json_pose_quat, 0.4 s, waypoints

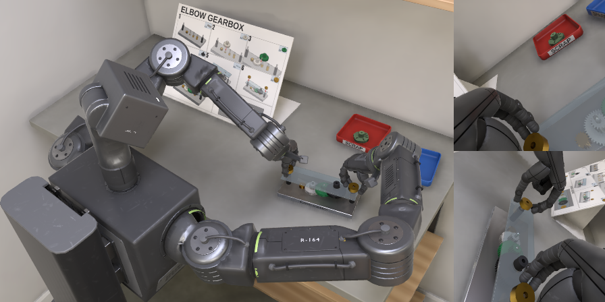R 516 -257 923, 0 -1 -100, 16 99 -1, 28, tips 12 19 104, 20 60 106, 6 59 105, -8 33 53, -18 33 47. L 473 -89 922, 0 -1 -100, -94 -35 0, 28, tips 12 -19 105, 20 -59 105, 6 -60 106, -8 -34 55, -18 -33 50. Base. Camera -303 -671 1909, 51 52 -69, 66 -75 -8
{"right": {"position": [0.516, -0.257, 0.923], "rotation": [0.002, 0.082, 0.997, -0.004], "gripper": 0.028, "thumb": [0.012, 0.019, 0.104], "index": [0.020, 0.060, 0.106], "middle": [0.006, 0.059, 0.105], "ring": [-0.008, 0.033, 0.053], "little": [-0.018, 0.033, 0.047]}, "left": {"position": [0.473, -0.089, 0.922], "rotation": [0.005, 0.821, -0.571, 0.004], "gripper": 0.028, "thumb": [0.012, -0.019, 0.105], "index": [0.020, -0.059, 0.105], "middle": [0.006, -0.060, 0.106], "ring": [-0.008, -0.034, 0.055], "little": [-0.018, -0.033, 0.050]}, "base": [0.000, 0.000, 0.000]}

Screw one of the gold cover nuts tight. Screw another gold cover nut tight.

{"right": {"position": [0.516, -0.255, 0.924], "rotation": [-0.001, -0.128, 0.992, 0.003], "gripper": 0.007, "thumb": [0.013, 0.026, 0.104], "index": [0.020, 0.053, 0.105], "middle": [0.006, 0.054, 0.105], "ring": [-0.008, 0.034, 0.055], "little": [-0.017, 0.033, 0.050]}, "left": {"position": [0.472, -0.090, 0.923], "rotation": [0.002, 0.922, -0.386, 0.002], "gripper": 0.006, "thumb": [0.013, -0.020, 0.104], "index": [0.020, -0.050, 0.105], "middle": [0.006, -0.052, 0.105], "ring": [-0.008, -0.034, 0.056]}}
